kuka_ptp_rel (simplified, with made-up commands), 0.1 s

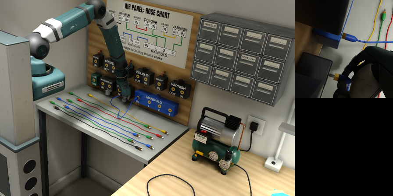R joints 8 60 95 15 106, 622 -47 76, 38 53 -76, -20 -75 -63, 2, tips 18 34 106, 19 57 107, 6 44 65. Torso joints 770. Camera -746 -1068 897, 77 47 -43, 56 -82 10

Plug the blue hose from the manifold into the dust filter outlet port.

PTP_REL {A1 -0.03, A2 0.09, A3 -0.19, A4 0.11, A5 0.03}
GRIP(0.5)
SET_thumb({thumb_x 0.3, thumb_y 2.1, thumb_z -1.1})
SET_index({index_x 0.6, index_y -2.3, index_z -1.9})
